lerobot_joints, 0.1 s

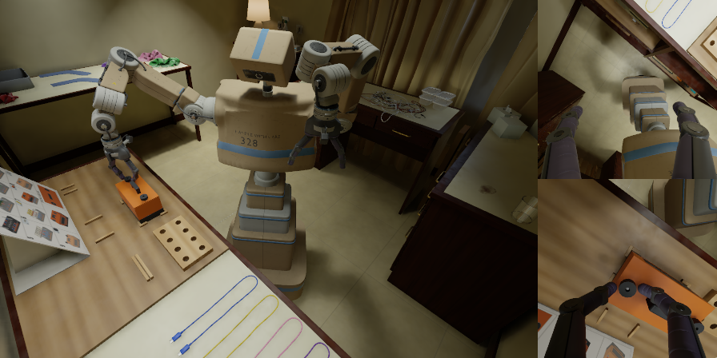R joints 2 126 -3 115 -68 30 41, 277 -506 918, 0 0 -100, 17 98 0, 30, tips 0 -23 146, 0 23 147. L joints 159 2 -132 77 -84 71 -129, 371 173 1113, 0 0 -100, 0 -100 0, 126, tips 0 75 146, 0 -74 147. Torso joints 382. Base. Camera 995 81 1556, -77 -6 -64, -9 100 2
{"right_j1.pos": 1.7, "right_j2.pos": 126.4, "right_j3.pos": -2.8, "right_j4.pos": 115.4, "right_j5.pos": -68.4, "right_j6.pos": 30.4, "right_j7.pos": 41.0, "right_grip.pos": 23, "right_thumb_x.pos": 0.0, "right_thumb_y.pos": -23.3, "right_thumb_z.pos": 146.0, "right_index_x.pos": 0.0, "right_index_y.pos": 22.9, "right_index_z.pos": 146.5, "left_j1.pos": 159.5, "left_j2.pos": 2.0, "left_j3.pos": -131.9, "left_j4.pos": 76.7, "left_j5.pos": -84.0, "left_j6.pos": 70.9, "left_j7.pos": -128.6, "left_grip.pos": 100, "left_thumb_x.pos": 0.0, "left_thumb_y.pos": 74.6, "left_thumb_z.pos": 146.0, "left_index_x.pos": 0.0, "left_index_y.pos": -74.0, "left_index_z.pos": 146.5, "t1.pos": 381.8, "forward.pos": 0.0, "left.pos": 0.0, "turn_left.pos": 0.0}

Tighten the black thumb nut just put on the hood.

{"right_j1.pos": 1.8, "right_j2.pos": 127.1, "right_j3.pos": -3.1, "right_j4.pos": 115.5, "right_j5.pos": -67.7, "right_j6.pos": 30.8, "right_j7.pos": 34.3, "right_grip.pos": 26, "right_thumb_x.pos": 0.0, "right_thumb_y.pos": -24.9, "right_thumb_z.pos": 146.0, "right_index_x.pos": 0.0, "right_index_y.pos": 24.3, "right_index_z.pos": 146.4, "left_j1.pos": 159.5, "left_j2.pos": 2.0, "left_j3.pos": -131.9, "left_j4.pos": 76.8, "left_j5.pos": -84.0, "left_j6.pos": 70.9, "left_j7.pos": -128.6, "left_grip.pos": 100, "left_thumb_x.pos": 0.0, "left_thumb_y.pos": 74.6, "left_thumb_z.pos": 146.0, "left_index_x.pos": 0.0, "left_index_y.pos": -74.0, "left_index_z.pos": 146.5, "t1.pos": 381.8, "forward.pos": 0.0, "left.pos": 0.0, "turn_left.pos": 0.0}
